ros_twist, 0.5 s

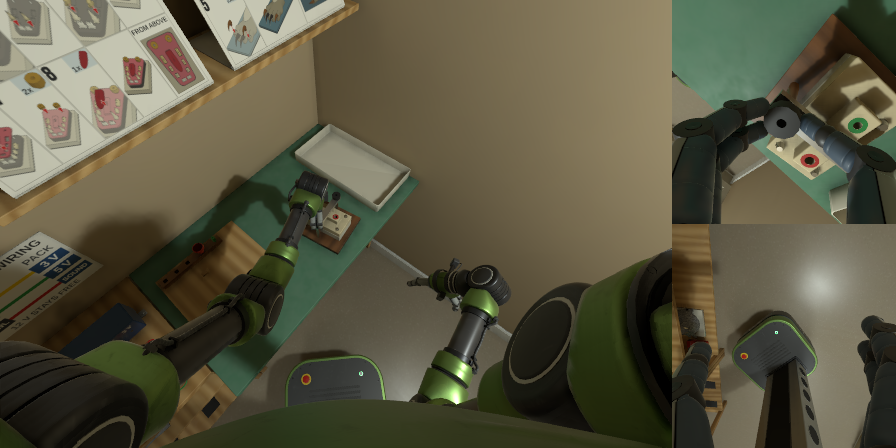R 326 -332 107, 6 -4 -100, -54 -84 0, 126, tips 0 -75 146, 12 74 147, -12 74 147. L 612 13 129, -16 1 -99, 99 -5 -16, 25, tips 0 22 145, 12 -21 146, -12 -20 147. Base. Camera 101 -7 970, 50 -5 -86, -9 -100 0

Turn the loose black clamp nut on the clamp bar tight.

right_twist: {linear: {x: 0.000, y: 0.000, z: 0.000}, angular: {x: 0.00, y: 0.00, z: 0.00}}
right_gripper: {position: 0.126}
right_thumb: {thumb_x: 0.000, thumb_y: 0.000, thumb_z: 0.000}
right_index: {index_x: 0.000, index_y: 0.000, index_z: 0.000}
right_middle: {middle_x: 0.000, middle_y: 0.000, middle_z: 0.000}
left_twist: {linear: {x: -0.005, y: 0.003, z: 0.000}, angular: {x: 0.01, y: -0.01, z: 2.21}}
left_gripper: {position: 0.030}
left_thumb: {thumb_x: 0.000, thumb_y: 0.004, thumb_z: 0.000}
left_index: {index_x: 0.000, index_y: -0.003, index_z: 0.000}
left_middle: {middle_x: 0.000, middle_y: -0.005, middle_z: 0.001}
cmd_vel: {linear: {x: 0.000, y: 0.000}, angular: {z: 0.000}}
